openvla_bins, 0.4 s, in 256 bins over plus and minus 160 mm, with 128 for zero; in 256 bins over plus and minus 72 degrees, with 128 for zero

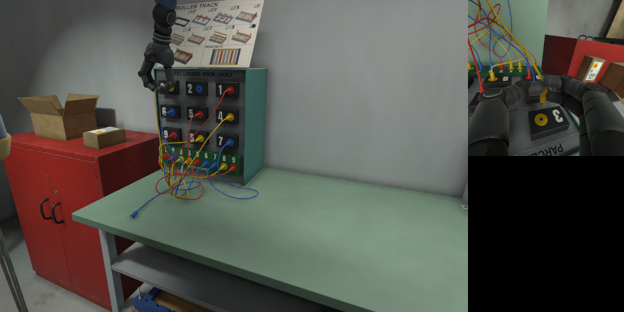R -297 -251 1031, -26 80 53, -88 -42 20, 0, tips 0 -14 160, 15 5 159, -15 10 161. Base. Camera 464, 1 -95 -31

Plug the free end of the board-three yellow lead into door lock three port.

134 122 140 128 129 128 0 128 124 131 128 131 130 128 131 130 128 128 128
